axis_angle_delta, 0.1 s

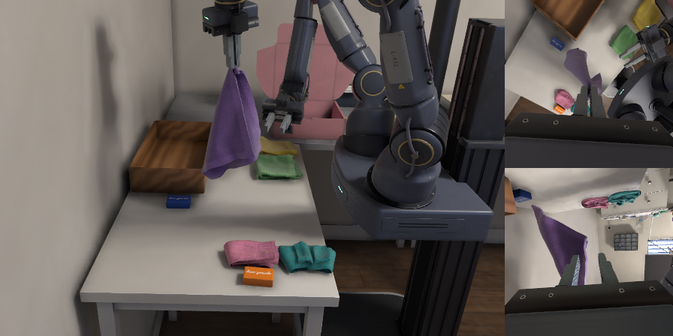R 349 -44 949, 29 94 -18, -95 30 1, 31. L 459 84 1149, -6 -16 -99, -83 -53 14, 4. Base. Camera 440 1113 1371, -3 -91 -42, -100 2 3

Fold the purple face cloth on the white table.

right position: -0.2 0.3 0.0; rotation: 0.36 -0.21 0.91 1.7
left position: 0.1 0.1 -0.1; rotation: 0.00 0.01 -1.00 6.5; gripper: 0.6
base: 0.0 0.0 0.0
